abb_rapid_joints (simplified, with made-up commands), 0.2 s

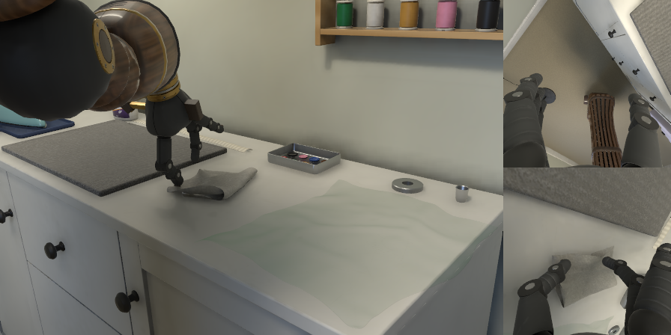R joints 15 7 77 -1 -74 24, 607 -329 37, 30 -14 -94, 86 -39 33, 49, tips 0 -35 145, 23 101 131, 0 31 147, -23 101 130. L joints 49 0 57 0 -106 90, 698 237 231, 0 0 -100, 0 -100 0, 126, tips 0 76 145, 23 -74 147, 0 -74 147, -23 -74 147. Torso joints 897. Camera -186 -430 314, 94 -2 -34, -3 -100 -4
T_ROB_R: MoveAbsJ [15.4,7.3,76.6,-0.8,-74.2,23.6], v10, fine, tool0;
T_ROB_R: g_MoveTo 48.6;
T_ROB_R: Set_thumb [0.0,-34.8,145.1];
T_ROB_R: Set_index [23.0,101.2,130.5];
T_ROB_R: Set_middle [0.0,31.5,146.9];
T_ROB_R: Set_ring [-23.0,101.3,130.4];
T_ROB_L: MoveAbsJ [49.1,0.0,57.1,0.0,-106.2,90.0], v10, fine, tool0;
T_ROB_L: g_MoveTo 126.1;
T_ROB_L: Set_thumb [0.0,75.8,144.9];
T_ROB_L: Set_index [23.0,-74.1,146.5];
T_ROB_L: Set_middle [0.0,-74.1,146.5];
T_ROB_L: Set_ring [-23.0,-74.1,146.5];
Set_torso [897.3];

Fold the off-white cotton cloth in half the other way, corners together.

T_ROB_R: MoveAbsJ [15.4,8.0,77.0,1.9,-76.1,15.4], v60, fine, tool0;
T_ROB_R: g_MoveTo 25.1;
T_ROB_R: Set_thumb [0.0,-22.8,145.1];
T_ROB_R: Set_index [23.0,102.9,129.5];
T_ROB_R: Set_middle [0.0,18.5,146.9];
T_ROB_R: Set_ring [-23.0,102.3,129.4];
T_ROB_L: MoveAbsJ [49.1,0.1,57.0,0.0,-106.1,90.0], v10, fine, tool0;
